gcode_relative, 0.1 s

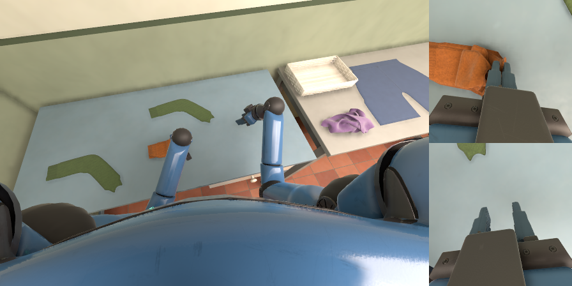R 545 -187 914, 38 35 -85, 68 -73 0, 40. L 492 132 853, 45 19 -87, 16 -98 -13, 6. Base. Camera 94 -7 1580, 44 -4 -90, -9 -100 0

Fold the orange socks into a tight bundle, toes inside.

T2 G91 G1 X-2.7 Y16.3 Z16.2 A-3.9 B-1.1 C0.0 S4.0
